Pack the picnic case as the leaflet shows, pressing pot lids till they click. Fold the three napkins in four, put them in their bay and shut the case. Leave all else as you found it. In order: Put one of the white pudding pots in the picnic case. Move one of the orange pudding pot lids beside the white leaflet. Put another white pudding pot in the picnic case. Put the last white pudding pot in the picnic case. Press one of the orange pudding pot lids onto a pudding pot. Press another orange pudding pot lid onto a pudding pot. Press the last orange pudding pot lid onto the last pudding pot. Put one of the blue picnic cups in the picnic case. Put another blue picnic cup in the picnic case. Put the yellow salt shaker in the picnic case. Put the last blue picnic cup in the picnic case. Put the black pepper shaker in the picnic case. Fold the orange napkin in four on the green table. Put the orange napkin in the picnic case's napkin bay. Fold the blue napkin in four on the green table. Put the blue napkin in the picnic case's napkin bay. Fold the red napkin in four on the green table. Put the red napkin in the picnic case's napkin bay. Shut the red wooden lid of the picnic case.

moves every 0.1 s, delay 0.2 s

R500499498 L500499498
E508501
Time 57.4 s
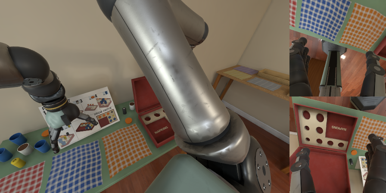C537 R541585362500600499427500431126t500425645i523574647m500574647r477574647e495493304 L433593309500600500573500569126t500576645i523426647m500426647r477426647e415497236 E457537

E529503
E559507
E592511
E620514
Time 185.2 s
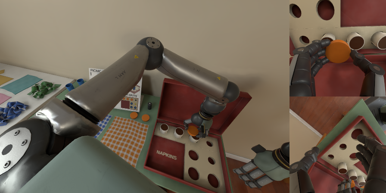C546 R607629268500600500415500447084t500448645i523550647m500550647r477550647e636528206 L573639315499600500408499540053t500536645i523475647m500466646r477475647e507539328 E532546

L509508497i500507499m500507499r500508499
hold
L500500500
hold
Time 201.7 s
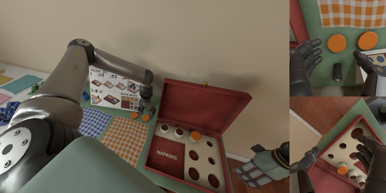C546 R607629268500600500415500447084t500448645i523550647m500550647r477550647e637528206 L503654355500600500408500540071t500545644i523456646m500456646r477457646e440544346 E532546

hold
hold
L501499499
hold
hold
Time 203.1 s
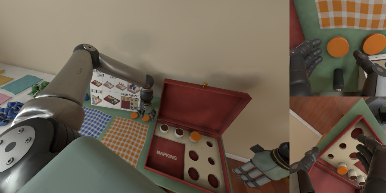C546 R607629268500600500415500447084t500448645i523550647m500550647r477550647e637529207 L503663355500600500408500540071t500545644i523456646m500456646r477457646e442550347 E532546

L499506499
hold
hold
hold
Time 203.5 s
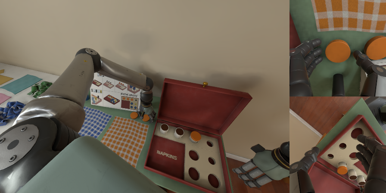C546 R607629268500600500415500447084t500448645i523550647m500550647r477550647e637528207 L503666354500600500408500540071t500545644i523456646m500456646r477457646e443552347 E532546

Lt500496500i500504500m500504500r500504500
Lt500494500i500505500m500505500r500505500
Li500505500m500505500r500505500
Lt500495500i500505500m500505500r500505500
Lt500495500i500505500m500505500r500505500
Lt500495500i500505500m500505500r500505500
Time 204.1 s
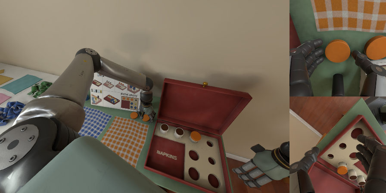C546 R607629268500600500415500447084t500448645i523550647m500550647r477550647e637528207 L503666355500600500408500540062t500540644i523461646m500460646r477461647e443552347 E532546

Lt500495500i500505500m500505500r500505500
Lt500500501i500505500m500500501r500505500
Li500505500r500505500
Lt500501500i500505500r500505500
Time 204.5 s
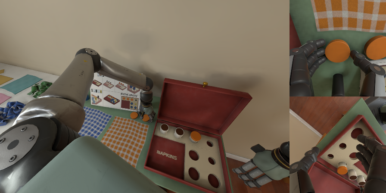C546 R607629268500600500415500447084t500448645i523550647m500550647r477550647e637528207 L503666355500600500408500540055t500537645i523466646m500464646r477466647e443552347 E532546

Li500505500r500505500
Li500505500r500505500
Li500505500r500505500
Li500505500r500501500
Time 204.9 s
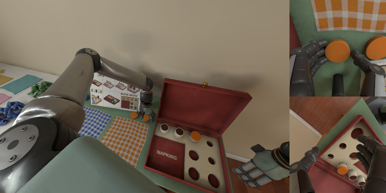C546 R607629268500600500415500447084t500448645i523550647m500550647r477550647e637528207 L503666355500600500408500540057t500538645i523472647m500463647r477472647e443552347 E532546

Li500505500r500499500
Lt500495499i500501499m500502499r500502499
Lt500489499i500503499m500506499r500506499
Lt500482497i500506498m500509498r500509498
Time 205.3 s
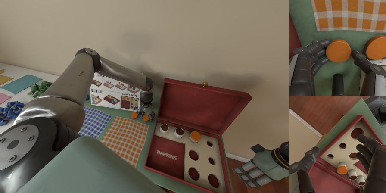C546 R607629268500600500415500447084t500448645i523550647m500550647r477550647e637528207 L503666355500600500408500540058t500539645i523475647m500464647r477473647e443552347 E532546

Li500508498
Lt500483497i500510498m500509499r500510498
hold
hold
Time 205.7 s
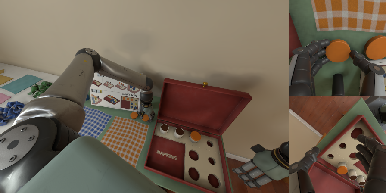C546 R607629268500600500415500447084t500448645i523550647m500550647r477550647e637528207 L503666355500600500408500540052t500536645i523475647m500466646r477474647e443552347 E532546

L500494499
L500487499
L499480498
L499476497
L499474496
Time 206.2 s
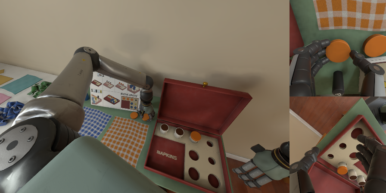C546 R607629268500600500415500447084t500448645i523550647m500550647r477550647e637528206 L504661354500600500408500540052t500536645i523475647m500466647r477475647e441550347 E532546

L499474493
L501475486
L501477480
L502479474e500488499
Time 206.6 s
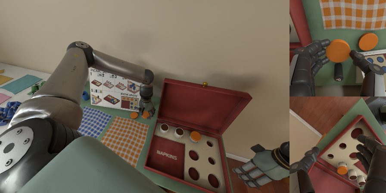C546 R607629268500600500415500447084t500448645i523550647m500550647r477550647e637528207 L504650351500600500408500540052t500536645i523475647m500466647r477475647e438544346 E532546

L503480469e504487499
L507483468
L514485470
L526490476
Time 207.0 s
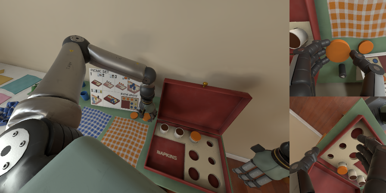C546 R607629268500600500415500447084t500448645i523550647m500550647r477550647e637528207 L506642339500600500408500540052t500536645i523475647m500466647r477475647e439540346 E532546

L536495481
L542498484e546498501
L543499485e547498498
L545499485e549501495
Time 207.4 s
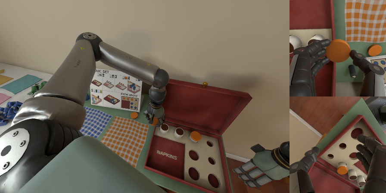C546 R607629268500600500415500447084t500448645i523550647m500550647r477550647e637528207 L520639330500600500408500540052t500536645i523475647m500466647r477475647e455538347 E532546

L543500485e546502493
L539500487
L535500489
L529502492
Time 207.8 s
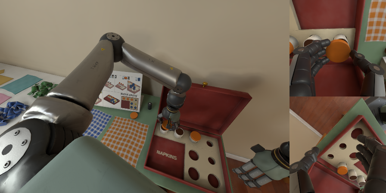C546 R607629268500600500415500447084t500448645i523550647m500550647r477550647e637528207 L539639324499600500408499540052t500536645i523475647m500466647r477475647e475538344 E532546

L524503495
L519505496
L517507497
L514506498
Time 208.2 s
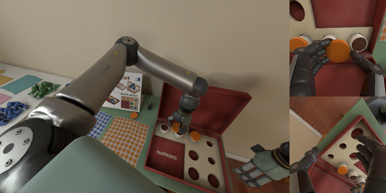C546 R607629268500600500415500447084t500448645i523550647m500550647r477550647e637528207 L551641321499600500408500540052t500536645i523475647m500466647r477475647e486541341 E532546

L510505498
L504502499
L500500500
hold
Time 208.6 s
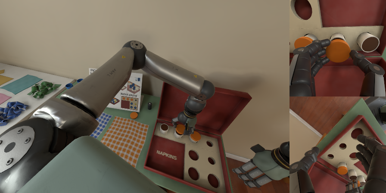C546 R607629268500600500415500447084t500448645i523550647m500550647r477550647e636528207 L556643321499600500408500540052t500536645i523475647m500466647r477475647e491543339 E532546

hold
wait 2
L498499500
hold
hold
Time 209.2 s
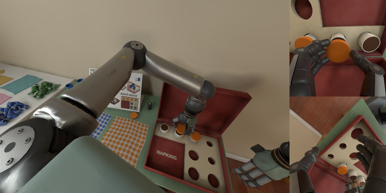C546 R607629268500600500415500447084t500448645i523550647m500550647r477550647e637528207 L556643321500600500408500540052t500536645i523475647m500466647r477475647e491543339 E532546

hold
L498504499t500474492i500514496m500513497r500514496
L498509499t500465488i500519494m500518496r500519494
L499512500t500465487m500519496
L499511500t500464487i500520494r500520494e503505499
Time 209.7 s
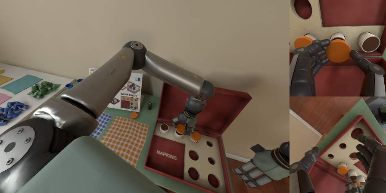C546 R607629268500600500415500447084t500448645i523550647m500550647r477550647e637528207 L556645321500600500408500540052t500536645i523475647m500466646r477475647e491544339 E532546

L499510500t500465487i500520493m500520495e503504499
L499507500
L499505499
L498505499
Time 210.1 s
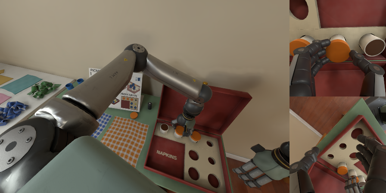C546 R607629268500600500415500447084t500448645i523550647m500550647r477550647e637528207 L556649321500600500408500540051t500535644i523476647m500466646r477475647e492546339 E532546

L498504500
L499504500
L499504500
L498504499
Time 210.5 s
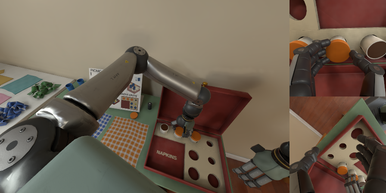C546 R607629268500600500415500447084t500448645i523550647m500550647r477550647e637528207 L556652321500600500408500540051t500535644i523476646m500466646r477475647e492547339 E532546

L498505499
L498506499
L498508499
L498509499
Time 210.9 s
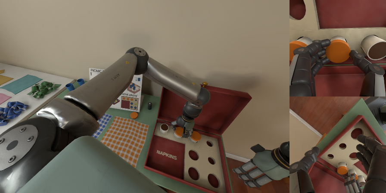C546 R607629268500600500415500447084t500448645i523550647m500550647r477550647e637528207 L556653321500600500408500540051t500535644i523476646m500467646r477475647e493548339 E532546

L497510499
L498511499
L497512499
L497513499i500518494m500518496
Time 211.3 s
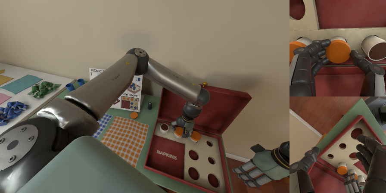C546 R607629268500600500415500447084t500448645i523550647m500550647r477550647e637528208 L557653321500600500408500540051t500535644i523476646m500467646r477476646e493549339 E532546

L497513499
L497513499
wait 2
L497510499
L497507499
L497505499
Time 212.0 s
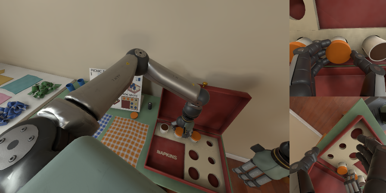C546 R607629268500600500415500447084t500448645i523550647m500550647r477550647e637529208 L557654322500600500408500540051t500536644i523477645m500468645r477477646e493549339 E532546

L497502499
L497500499
L497498499
L497495500
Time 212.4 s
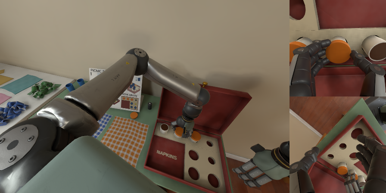C546 R607629268500600500415500447084t500448645i523550647m500550647r477550647e637528207 L556653321500600500408500540051t500536644i523476646m500467645r477477646e492548339 E532546

L498493500
L499492499
L499493499
hold
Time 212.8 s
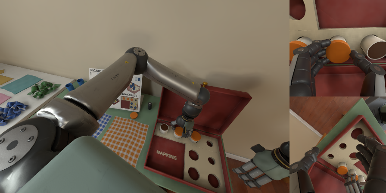C546 R607629268500600500415500447084t500448645i523550647m500550647r477550647e637528207 L556651321500600500408500540051t500536644i523476646m500467646r477476646e492547339 E532546

hold
L499499500
hold
hold
L499501499
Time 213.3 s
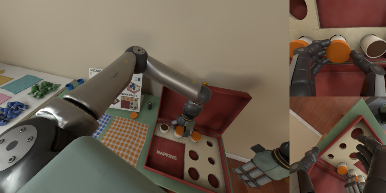C546 R607629268500600500415500447084t500448645i523550647m500550647r477550647e637528207 L556650321500600500408500540051t500536644i523476646m500467646r477476646e492547339 E532546

L499503499
L499504500
L499504500
L499504499
L498503499
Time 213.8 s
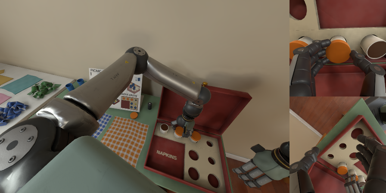C546 R607629268500600500415500447084t500448645i523550647m500550647r477550647e637528207 L556652321500600500408500540051t500536644i523476646m500467646r477476646e492548339 E532546

L498502499
hold
hold
hold
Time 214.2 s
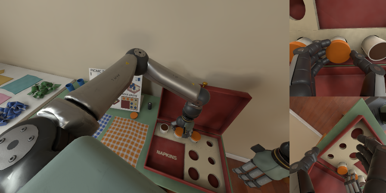C546 R607629268500600500415500447084t500448645i523550647m500550647r477550647e637528207 L556653321500600500408500540051t500536644i523476646m500467646r477476646e492549339 E532546

Lt500481496i500510498m500510499r500510497
Lt500501500i500501500m500501500r500501500
Li500499500m500499500r500499500
hold
Lt500499500i500499500m500499500r500499500
Lt500500499i500499500m500499500r500499500
Lt500504500i500495500m500495500r500495500
Lt500509500i500486500m500490500r500487499
Lt500510501i500482500m500490501r500480499
L499499500t500506501i500488500m500495501r500487500
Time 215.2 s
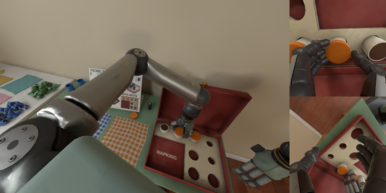C546 R607629268500600500415500447084t500448645i523550647m500550647r477550647e637528207 L556653321500600500408500540059t500540644i523472646m500463646r477472647e492549339 E532546

Lt500501500r500494500
Lt500498500m500502500
Lt500497500m500502500
hold
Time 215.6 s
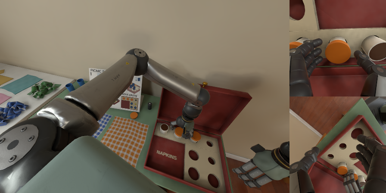C546 R607629268500600500415500447084t500448645i523550647m500550647r477550647e637528207 L556653321500600500408500540070t500545645i523458646m500457647r477457646e492549339 E532546

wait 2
L499493500t500501500i500498500m500499500r500499500e501494499
L498486500e500489499
L496481499
L492478500
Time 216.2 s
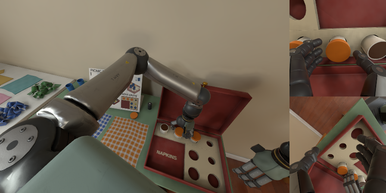C546 R607629268500600500415500447084t500448645i523550647m500550647r477550647e637528207 L556651321500600500408500540070t500545645i523457646m500457647r477457646e492546338 E532546

L484478501
L475481502
L467486502
L461489503
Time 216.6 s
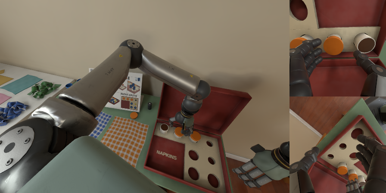C546 R607629268500600500415500447084t500448645i523550647m500550647r477550647e637528207 L548641321500600500408500540071t500545645i523456646m500457647r477457646e485541341 E532546

L457492504
L457494506e462494508
L457497511e460495506
L456500515e456498505
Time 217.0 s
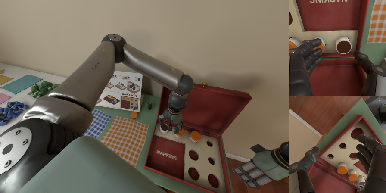C546 R607629268500600500415500447084t500448645i523550647m500550647r477550647e637528207 L533638323500600500408500540071t500545645i523456646m500457647r477457646e468538345 E532546

L455502517e454501503
L455502518e455502500
L456503518
L456502519
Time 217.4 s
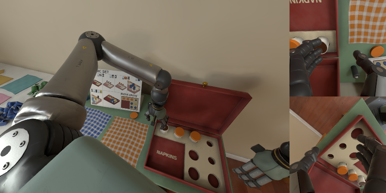C546 R607629268500600500415500447084t500448645i523550647m500550647r477550647e637528207 L513639331500600500408500540071t500545645i523456646m500457647r477457646e448538346 E532546

L459503519
L462505520
L469507522
L475508525e479505494
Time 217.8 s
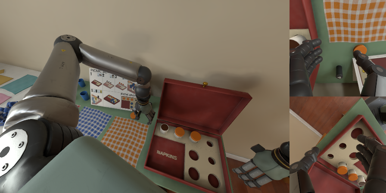C546 R607629268500600500415500447084t500448645i523550647m500550647r477550647e637528207 L495641340500600500408500540071t500545645i523456646m500457647r477457646e428541343 E532546

L478510528e486503495
L482511527
L483513524
L486513519
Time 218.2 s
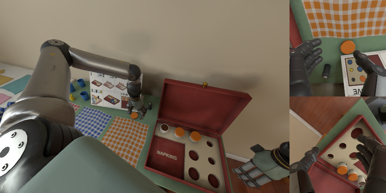C546 R607629268500600500415500447084t500448645i523550647m500550647r477550647e637528207 L485645352500600500408500540071t500545645i523456646m500457647r477457646e420543341 E532546

L490515515
L494515511
L498513506
L499510503
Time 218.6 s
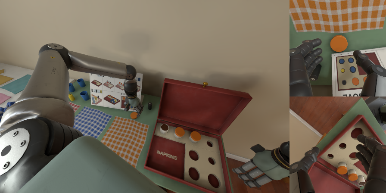C546 R607629268500600500415500447084t500448645i523550647m500550647r477550647e637528207 L481652359500600500408500540071t500545645i523456646m500457647r477457646e418546340 E532546

L499506500
hold
hold
L500499499
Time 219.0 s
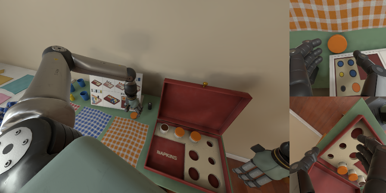C546 R607629268500600500415500447084t500448645i523550647m500550647r477550647e637528207 L481655360500600500408500540071t500545645i523456646m500457647r477457646e419548341 E532546

hold
hold
L500499499
L501499499
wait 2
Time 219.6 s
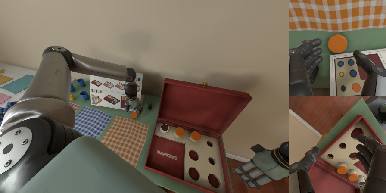C546 R607629268500600500415500447084t500448645i523550647m500550647r477550647e637528207 L481655360500600500408500540071t500545645i523456646m500457647r477457646e419548341 E532546

hold
L499505499
L499511499
L499514499
L500513500e504511502
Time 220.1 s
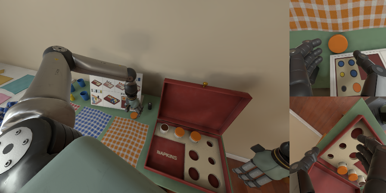C546 R607629268500600500415500447084t500448645i523550647m500550647r477550647e637528207 L481657360500600500408500540071t500545645i523456646m500457647r477457646e420549341 E532546

L500512499e501512502
L500511499e503507502
L500510499e504505503
L500509499
